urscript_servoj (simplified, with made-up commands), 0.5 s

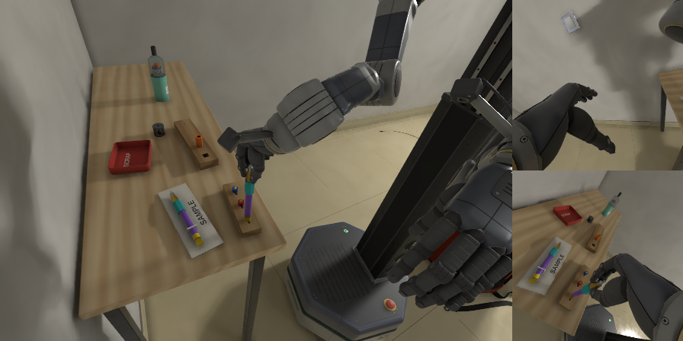R joints -51 62 22 35 -57 -110 108, 514 63 953, 2 -3 -100, 20 -98 3, 8, tips 15 35 124, 24 57 125, 6 58 125, -10 43 56, -22 42 51. L joints 33 -1 -1 141 9 -87 11, 377 332 1043, 34 -7 -94, -78 -58 -24, 96, tips 15 12 123, 21 -106 124, 4 -106 125, -13 -107 122, -28 -104 102. Torso joints 644. Base. Camera 629 454 1323, -23 -71 -66, -97 25 7
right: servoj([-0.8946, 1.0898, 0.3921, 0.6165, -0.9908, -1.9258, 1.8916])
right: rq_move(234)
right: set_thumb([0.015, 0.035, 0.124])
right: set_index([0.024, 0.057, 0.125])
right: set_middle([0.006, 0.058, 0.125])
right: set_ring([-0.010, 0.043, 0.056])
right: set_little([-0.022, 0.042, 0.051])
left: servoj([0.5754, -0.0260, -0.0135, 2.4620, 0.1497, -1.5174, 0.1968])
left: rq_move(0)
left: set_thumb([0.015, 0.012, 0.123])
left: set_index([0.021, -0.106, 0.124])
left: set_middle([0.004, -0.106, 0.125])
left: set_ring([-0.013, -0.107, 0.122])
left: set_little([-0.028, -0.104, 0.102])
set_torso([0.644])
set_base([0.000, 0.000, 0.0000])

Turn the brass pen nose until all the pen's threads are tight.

right: servoj([-0.8357, 1.2133, 0.4460, 0.3722, -0.9738, -1.9598, 2.1425])
right: rq_move(255)
right: set_thumb([0.017, 0.049, 0.120])
right: set_index([0.023, 0.050, 0.123])
right: set_middle([0.006, 0.050, 0.122])
right: set_ring([-0.010, 0.043, 0.055])
right: set_little([-0.021, 0.042, 0.051])
left: servoj([0.5756, -0.0246, -0.0133, 2.4626, 0.1506, -1.5199, 0.1968])
